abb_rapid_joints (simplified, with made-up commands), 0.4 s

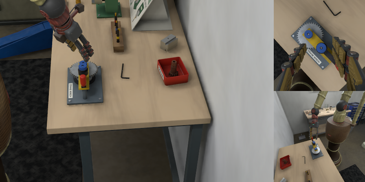R joints 13 -21 69 101 56 23 89, 483 -13 203, 35 25 -90, 46 -88 -6, 60. Torso joints 409. Camera 69 -1293 1181, 34 67 -66, 90 -44 1
MoveAbsJ [12.9,-21.1,69.2,101.0,56.0,22.7,89.2], v10, fine, tool0;
g_MoveTo 60.3;
Set_torso [409.5];

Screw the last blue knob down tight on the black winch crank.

MoveAbsJ [19.0,-33.8,81.8,98.3,72.4,30.0,63.5], v150, fine, tool0;
Set_torso [408.3];
